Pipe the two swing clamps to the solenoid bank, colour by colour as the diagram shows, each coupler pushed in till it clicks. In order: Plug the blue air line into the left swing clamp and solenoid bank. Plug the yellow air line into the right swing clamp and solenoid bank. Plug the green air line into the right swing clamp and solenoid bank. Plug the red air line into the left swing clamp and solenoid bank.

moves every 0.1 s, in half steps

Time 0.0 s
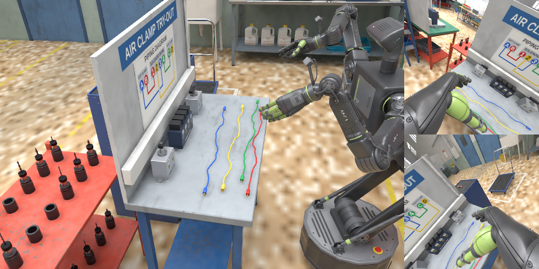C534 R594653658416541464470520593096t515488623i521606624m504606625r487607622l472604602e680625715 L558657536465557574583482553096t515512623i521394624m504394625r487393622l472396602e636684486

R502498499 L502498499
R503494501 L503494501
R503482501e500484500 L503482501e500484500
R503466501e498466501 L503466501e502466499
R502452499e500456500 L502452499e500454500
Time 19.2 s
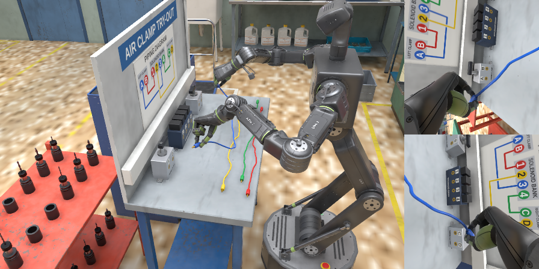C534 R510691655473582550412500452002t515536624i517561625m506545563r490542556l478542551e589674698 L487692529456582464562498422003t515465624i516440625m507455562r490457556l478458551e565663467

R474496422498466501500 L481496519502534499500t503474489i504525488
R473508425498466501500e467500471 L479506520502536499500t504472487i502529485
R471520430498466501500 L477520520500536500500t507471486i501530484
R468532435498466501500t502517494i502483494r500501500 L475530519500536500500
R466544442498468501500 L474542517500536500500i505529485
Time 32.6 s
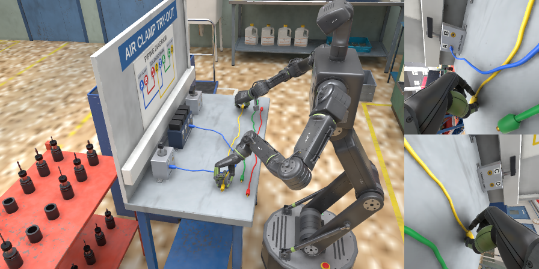C534 R544742688510582556402499519008t515530624i515563626m507543574r490540566l479539559e622693704 L510743523487582444598500478007t515468624i515437626m506457574r490460566l478461559e568689475

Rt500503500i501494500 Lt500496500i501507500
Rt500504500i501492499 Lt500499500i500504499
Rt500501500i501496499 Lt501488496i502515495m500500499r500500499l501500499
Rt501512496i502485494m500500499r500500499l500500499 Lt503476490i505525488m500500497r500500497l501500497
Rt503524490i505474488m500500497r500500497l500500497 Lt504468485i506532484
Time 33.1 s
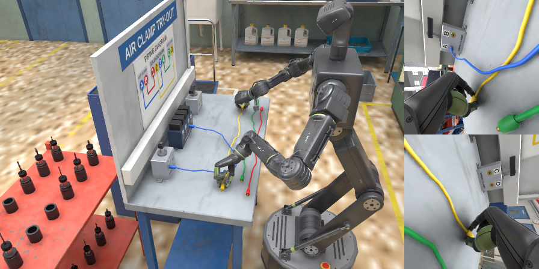C534 R544742688510582556402499519004t515532624i516559626m507543574r490540566l479539559e622693704 L510743523487582444598500478002t515466624i516441626m506456573r490460565l479461558e568689475

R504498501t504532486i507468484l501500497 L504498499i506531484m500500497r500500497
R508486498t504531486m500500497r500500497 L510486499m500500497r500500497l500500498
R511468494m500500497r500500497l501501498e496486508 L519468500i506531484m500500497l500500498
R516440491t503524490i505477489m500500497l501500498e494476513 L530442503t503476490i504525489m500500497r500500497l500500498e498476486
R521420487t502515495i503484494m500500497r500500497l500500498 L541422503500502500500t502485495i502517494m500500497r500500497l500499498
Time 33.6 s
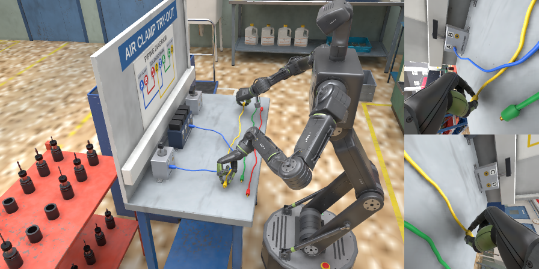C534 R546735687511582556402499519002t515534624i516558625m507543569r490540561l479540555e622690706 L514736523487582444597500478001t515465624i516441625m506456569r490460561l479460555e568686473

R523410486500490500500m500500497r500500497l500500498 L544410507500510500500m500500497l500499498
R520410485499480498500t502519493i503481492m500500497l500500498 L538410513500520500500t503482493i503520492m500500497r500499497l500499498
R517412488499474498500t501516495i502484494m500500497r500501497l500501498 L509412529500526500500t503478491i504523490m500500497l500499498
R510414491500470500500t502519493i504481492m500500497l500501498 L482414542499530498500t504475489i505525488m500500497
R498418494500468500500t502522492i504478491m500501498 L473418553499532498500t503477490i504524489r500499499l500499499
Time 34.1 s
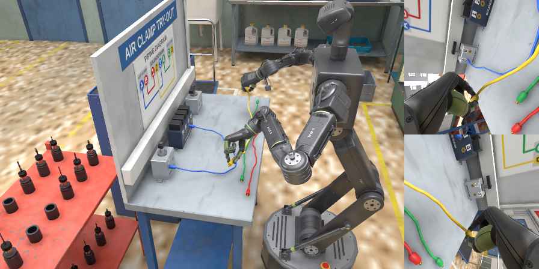C534 R550711683500582557400500500003t515533624i516558626m507544565r490541557l479540552e626678712 L518712530477582447591500459001t515465624i518442626m506456564r490459557l478459552e566678470

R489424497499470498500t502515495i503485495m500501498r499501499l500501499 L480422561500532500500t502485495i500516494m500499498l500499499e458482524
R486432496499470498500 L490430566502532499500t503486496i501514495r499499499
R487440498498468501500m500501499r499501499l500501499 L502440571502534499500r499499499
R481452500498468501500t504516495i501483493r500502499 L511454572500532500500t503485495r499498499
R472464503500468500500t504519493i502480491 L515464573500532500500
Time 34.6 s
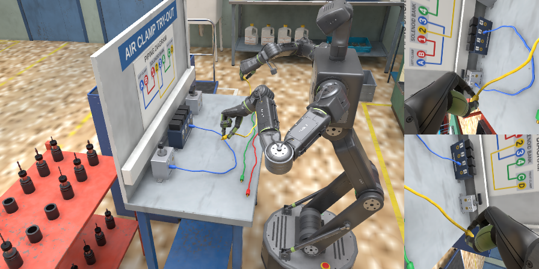C534 R545694683483582554405500470003t515533624i518558626m507545563r490542556l478542551e630668715 L515695549462582457575499433003t515466624i516442626m506455562r490458556l478458551e553675480

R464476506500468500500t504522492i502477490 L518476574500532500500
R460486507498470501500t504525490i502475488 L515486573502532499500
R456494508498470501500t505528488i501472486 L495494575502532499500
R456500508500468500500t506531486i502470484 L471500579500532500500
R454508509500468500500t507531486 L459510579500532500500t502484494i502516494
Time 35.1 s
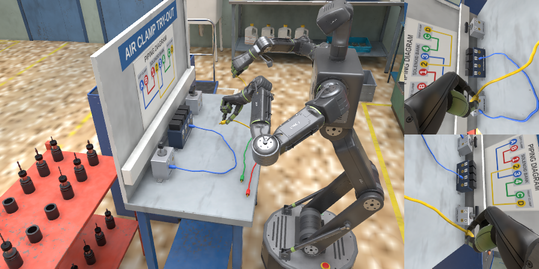C534 R533691685469583547418501443003t514534624i517557626m507545563r490543556l478542550e629667715 L514692571451582470551499414003t515466624i516441626m506455562r490457556l478458551e545676493

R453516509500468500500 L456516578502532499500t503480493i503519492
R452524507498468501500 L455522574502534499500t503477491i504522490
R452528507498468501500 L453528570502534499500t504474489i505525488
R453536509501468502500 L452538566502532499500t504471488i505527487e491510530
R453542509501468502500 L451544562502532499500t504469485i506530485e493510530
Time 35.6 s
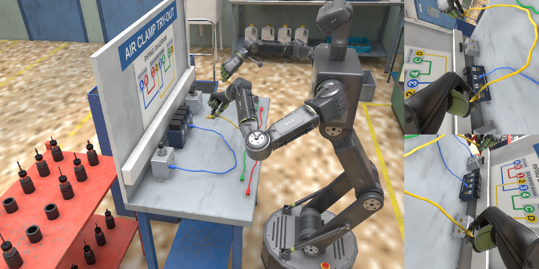C534 R518698687456583534438500421003t517534624i516557625m507545563r490543556l478542550e622672713 L500700593446583486522498402002t516466624i516442625m506455562r490457556l478458551e541679504

R453552509500468500500 L450552554503532501500e495512529
R453558509500468500500 L452560547504532501500
R455564511501468502500 L452568541504532499500
R457568510503468501500t503524490i504477490 L454572532502532499500
R461574509502470499500t502516494i502485494m500500499 L457578523502532499500
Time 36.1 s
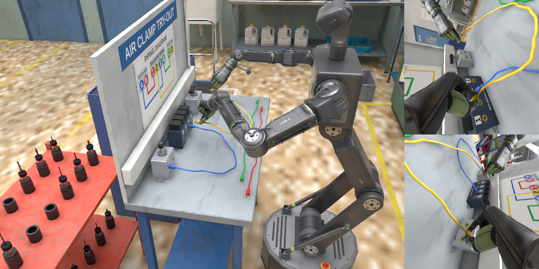C534 R505716690448583519465500406003t517534624i516557626m507545563r490543556l478542550e610681707 L487717607445583504492499400001t516465624i516442626m506455562r490457556l478458551e539683513

R463574508500474500500t502514495i502487495 L461580515502528499500
R473560507501484502500 L470564506503516501500
R484538503503494501500t501516495i503484494m500500501 L484538501
R496518499t500514496i502485495 L495516497t504473488i505528486
R501502497 L501502497t503481493i504520492
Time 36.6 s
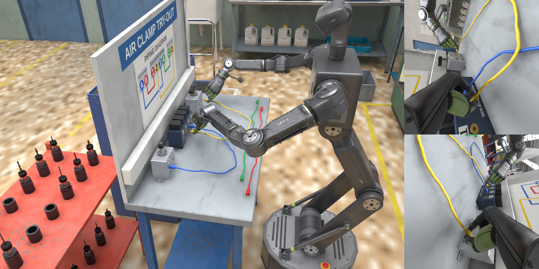C534 R497731691446583512477500403003t517533624i516558626m507545562r490543556l478542550e600687700 L480732610446583512479500402001t516465624i516442626m506455562r490457556l478458551e540687518

Lt502487496i502514495
Li500515494
Li498515494
Lt503485495i501514495
hold
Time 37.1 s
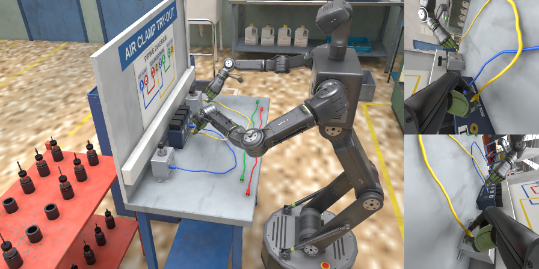C534 R498731692446583513477500403003t517533624i516558626m507545563r490543556l478542550e600687700 L480732610446583512479500402003t516466624i516442625m506455562r490457556l478458551e540687519

R503494495 L503496497
hold
hold
hold
R494496502499488496500 L493496498499502496500
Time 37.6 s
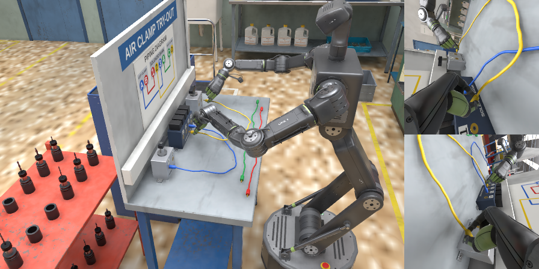C534 R498731692446583512478500402003t517533624i516558626m507545563r490543556l478542550e600687700 L480732609446583512478500402003t516466624i516442626m506455562r490457556l478458551e540687518

R486494502499478492500t499514495 L485492501498504494500
R481492500500484494500 L484492501
R485494499 L485498501
hold
Rt499515495i503483494
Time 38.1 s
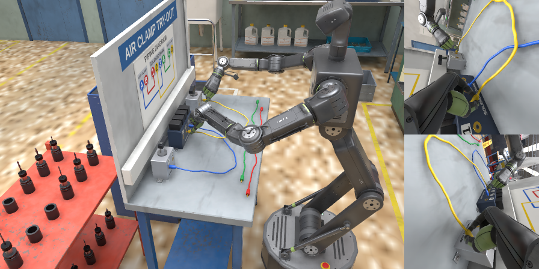C534 R494730692449585507488500401003t517534624i516559626m507545563r490543556l478542550e591684695 L476731610448584512477499403003t517466624i516442626m506455562r490457556l478458551e539685522

Rt500519493i504480492 Lt500485495
Rt499514495i503485494 L499498496
hold
R499496498t499515495i501483494 L497496497t501482493i503517493
R496496499t500519493i502480492 L494496496t501479492i504520492
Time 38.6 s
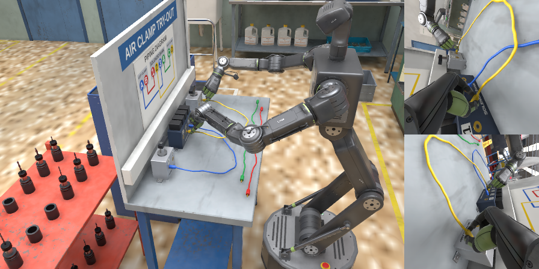C534 R494730692449585507488500401003t517534624i517558626m507545563r490543556l478542550e591684695 L476731610448585512477500403002t517465624i516442626m506455562r490457556l478458551e539685523

R492496501t500522491i503477490 L492498494t501476490i504523489
R490496501501500502500t501525490i505475488 L488498496501500502500t502473489i505527488
R488496502t501527488i506472486 L487498498t502471487i502530485
R486496502t501530487i505469484 L485498499t503469486i503531484
R486496502t501530486 L482498497
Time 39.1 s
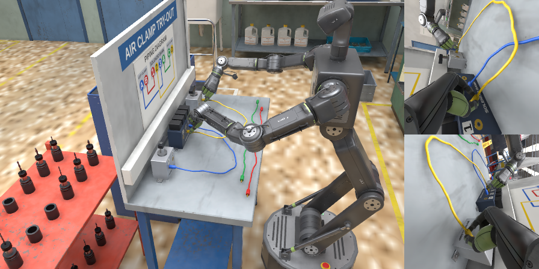C534 R493730693449586506488500401002t518534624i516558626m507545563r490543556l478542550e588683693 L475731610448585512476500403001t517465624i517442626m506455562r490457556l478458551e539685524

R486496502 L484498497501498502500t503470486
Rt500529486
R488496502501502504500
hold
hold
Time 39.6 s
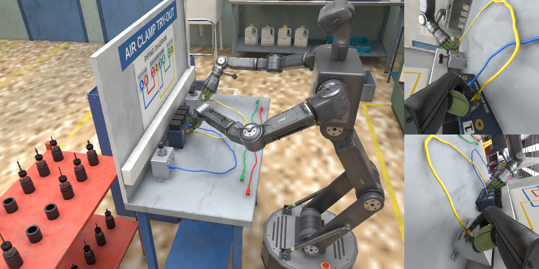C534 R492729693448585506488500401002t518535623i516558626m507545563r490543556l478542550e587682693 L474731610448584512477500403000t518464624i516442625m506455562r490457556l478458551e539685525

R498500501500500500500t499522491i505476489 L496502495500500500500t500477490i504523489
R506500498t499508498i501491497 L507502496t500492497i501508497
R508500498t500499500i500501500 L509502495t500501500i500499500
R509500495t501497500i500503500e512498511 L511500496t501503500i500497500
R521500493t501497500i500503500e520502515 L521502493t501504500i500496500
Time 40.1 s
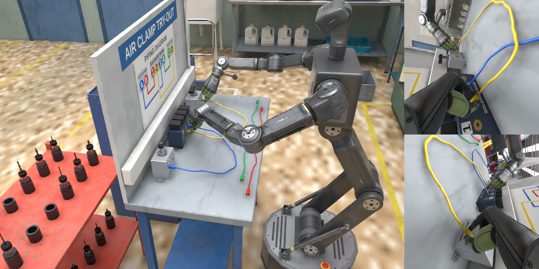C534 R493730692448585506488500401006t518532624i516561626m507545563r490543556l478542550e589683695 L475731610448584512477500403005t517467624i516439626m506455562r490457556l478458551e539686523

R531502492 L530506490
R523502494 L523502493
Rt498500500i499502500m500500503r500499502l500499501 Lt499501500m500501503r500502502l500501502
Rt497500500m500499506r500498506l501498505 Lm500501504r500501504
Rt497499501m500499504r500498504l500498504 Lt498501501m500501508r500502507l501502505
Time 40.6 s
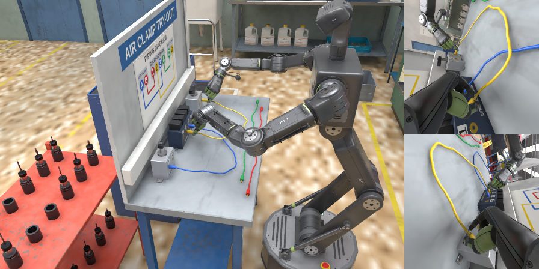C534 R497731692448585506488500401008t516531624i515564626m507544567r490542559l478540553e594684697 L479732609448584512477500403008t517469624i516436626m506456565r490458558l478459552e540687520

Rt498503501i501493500m499499509r500498508l501498508 Lt498497501i500505500m500501510r500501509l501502508
R503498495r500499506 L502500499
R501500496t499505500i501493500 L500504500t499495500i500506500
R501500497t500506500i501493500 Lt499494500i500506500
Rt500505500i501493500 Lt500494500i501506500
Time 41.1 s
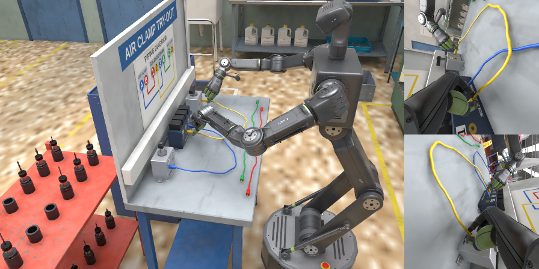C534 R497731692448585506488500401000t515535625i516556626m506544574r490540566l479539560e594685697 L479733609448585512477500403000t515465625i516443626m506457574r490459566l478461560e540687520

Rt500503500 Lt500499500i501506500
Rt501511497i502487496m500500499r500500499l500501499 Li501507499
R497496499t501518494i503482493m500500497r500500497l501500497 L497496499i501508498
R496492499 L493492498t500492498i501508498
R492490501t501519493i503482492m500500497r500500497l501500497 L491490497t501482494i503515494m500500497r500500497l501500498
